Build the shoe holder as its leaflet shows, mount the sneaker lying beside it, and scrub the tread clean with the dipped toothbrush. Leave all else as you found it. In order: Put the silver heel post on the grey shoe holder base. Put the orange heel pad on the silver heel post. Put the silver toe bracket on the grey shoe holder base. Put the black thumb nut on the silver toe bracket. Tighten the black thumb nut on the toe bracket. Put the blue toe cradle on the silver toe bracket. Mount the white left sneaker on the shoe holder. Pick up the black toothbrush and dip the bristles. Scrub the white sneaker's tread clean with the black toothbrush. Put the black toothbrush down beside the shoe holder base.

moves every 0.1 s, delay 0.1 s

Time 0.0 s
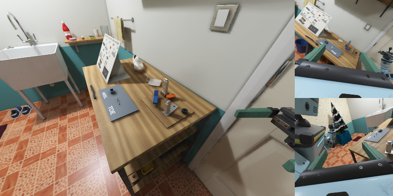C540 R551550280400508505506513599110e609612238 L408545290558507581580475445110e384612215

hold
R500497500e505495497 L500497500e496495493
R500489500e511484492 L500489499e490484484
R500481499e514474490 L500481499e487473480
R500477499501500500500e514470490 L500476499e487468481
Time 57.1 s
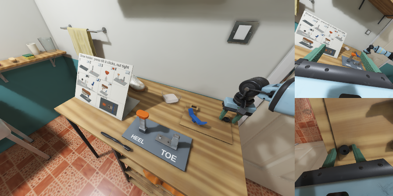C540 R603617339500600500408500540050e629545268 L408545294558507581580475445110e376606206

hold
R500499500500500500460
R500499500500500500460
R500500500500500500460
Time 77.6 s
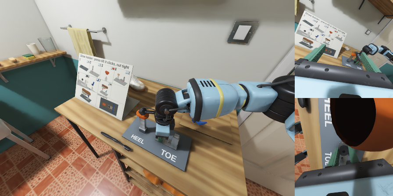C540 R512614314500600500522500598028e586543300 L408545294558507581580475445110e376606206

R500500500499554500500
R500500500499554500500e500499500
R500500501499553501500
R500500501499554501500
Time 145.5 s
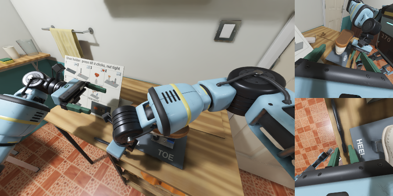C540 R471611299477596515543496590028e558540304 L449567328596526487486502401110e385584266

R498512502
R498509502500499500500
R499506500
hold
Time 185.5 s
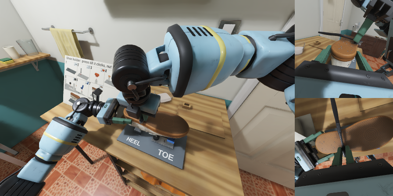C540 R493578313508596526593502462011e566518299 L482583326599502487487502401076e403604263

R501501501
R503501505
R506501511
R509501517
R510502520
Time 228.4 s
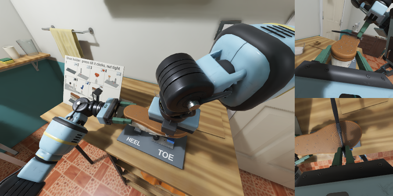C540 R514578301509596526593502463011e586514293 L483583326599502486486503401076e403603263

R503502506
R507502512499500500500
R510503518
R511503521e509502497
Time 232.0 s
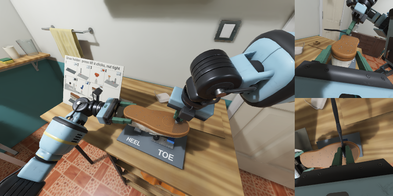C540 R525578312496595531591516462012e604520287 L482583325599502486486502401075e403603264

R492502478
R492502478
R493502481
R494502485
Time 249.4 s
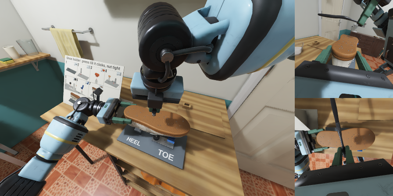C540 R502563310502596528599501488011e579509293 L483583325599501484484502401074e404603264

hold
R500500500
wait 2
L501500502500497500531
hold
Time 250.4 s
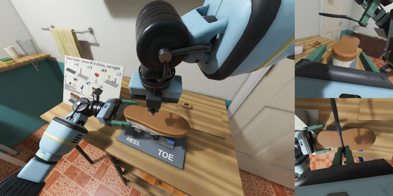C540 R502563310502596528599502488011e578508293 L483583326599501487487502401105e403604263

R496502495500492499500 L483498502
R494503492500487499500 L471497504
R493503489501483499500 L461496505
R493503488501481499500 L458493504499498501500
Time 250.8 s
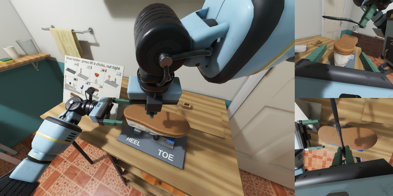C540 R500564307499596528600500503011e578509293 L473582327599501487487502401105e400602263

R492503488500481499500 L458490502498495503500
R492504487500481499500 L460487499496491505500
R492504487501481499500 L462484496495487507500
R492504487501481499500e499501501 L464482494495484508500
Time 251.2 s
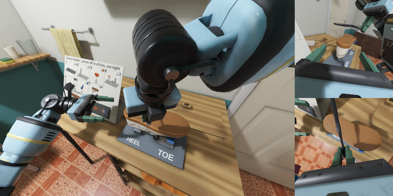C540 R496566302492596528595499532011e578511294 L455577327600507497497497400105e389598258

R492504487500481499500 L467481493495484508500
R492504487500481499500 L469481492494484508500
R492504487500481499500 L469482493494484508500
R492506488501481499500 L467482493494484508500
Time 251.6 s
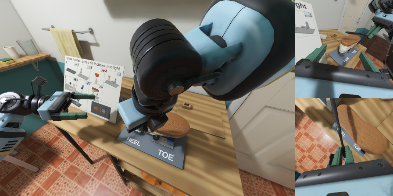C540 R493567296486596525582497557011e577513295 L441569324596520520523490403105e374591246

R490510489501481499500 L467482492494484507500
R488516491500481499500 L467482492495484508500
R486522493500482499500 L467482493495484508500
R483530496501482499500 L467482493494484508500
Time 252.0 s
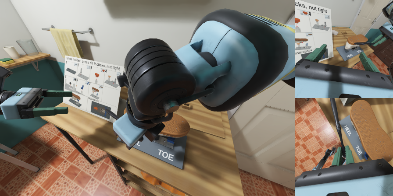C540 R488573292481596520562496578011e575517298 L426561321585533541547487413105e361579234

R480535499501483499500e482518508 L468483492494485508500
R479537505500487499500 L473486493495488506500
R478536510500492500500 L481490496497491504500
R479536514 L491495498
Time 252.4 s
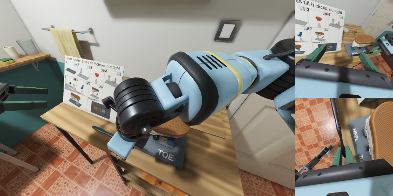C540 R479588292478596516543495590011e567525301 L414554318572544554565486425105e354564223

R480534516 L497498500500499501500
R483531515
R488528511
R493527508
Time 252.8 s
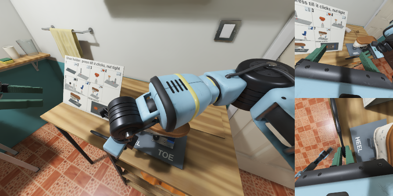C540 R471602298478596516542495591011e559535303 L412553318570546555567487427105e353561221

R496525506e495512501
R498522505
R498518504
R499511502
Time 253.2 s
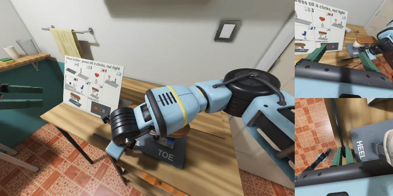C540 R470613300478596516542495591011e557541304 L412553318570546555567487427105e353561221

hold
hold
hold
R500501500
R500503500
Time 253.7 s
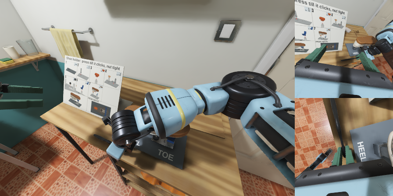C540 R469614301477596516542495591011e556543304 L412553318570546555567487427105e353561221

R500504500
R500505500501500500500
R500505500
R499505499
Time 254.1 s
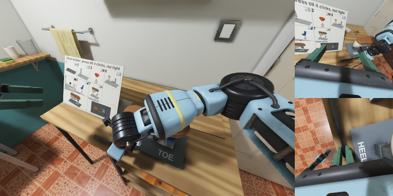C540 R469616301477596517542494591011e556544304 L412553318570546555567487427105e353561221

R499504500
R500505500
hold
R500500500
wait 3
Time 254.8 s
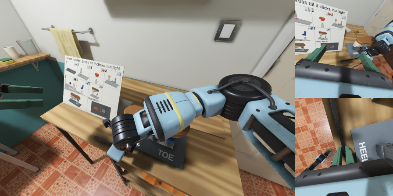C540 R469617301477596517542494591011e556545304 L412553318570546555567487427105e353561221

hold
hold
R501500500500500500516
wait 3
R501496500
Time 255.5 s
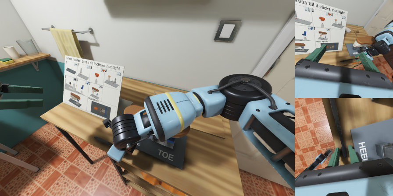C540 R469618301477596517542494591027e556545304 L412553318570546555567487427105e353561221

R502488498
R504480496
R506474494
R509469491
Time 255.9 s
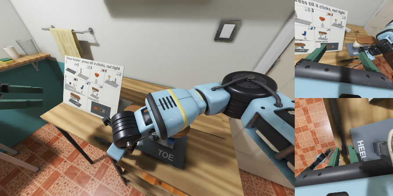C540 R470613300477596517542494591027e557542304 L412553318570546555567487427105e353561221

R511464487
R512461483e510473496 Le500500500
R514457479
R515456477
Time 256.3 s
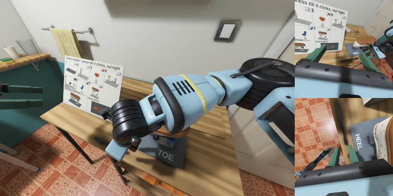C540 R475597295477596517542494591027e562533303 L412553318570546555567487427105e353561221

R515458478
R512465482
R509475487
R505486493
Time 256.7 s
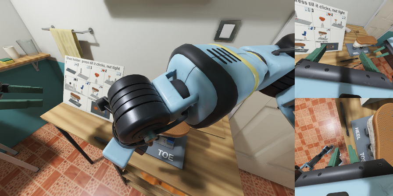C540 R481580286477596518542493591027e567522300 L412553318570546555567487427105e353561221

R501494497
hold
hold
hold
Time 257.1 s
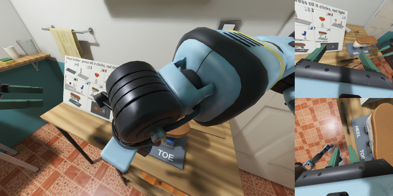C540 R482576284477596517542494591027e568520300 L412553318570546555567487427105e353561221

hold
hold
hold
hold
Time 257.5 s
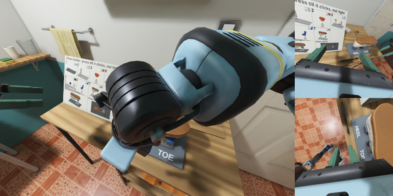C540 R482576284478596517542494591027e568520300 L412553318570546555567487427105e353561221

hold
hold
hold
hold
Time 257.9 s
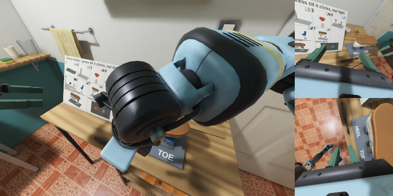C540 R482576284478596517542494591027e568520300 L412553318570546555567487427105e353561221

done
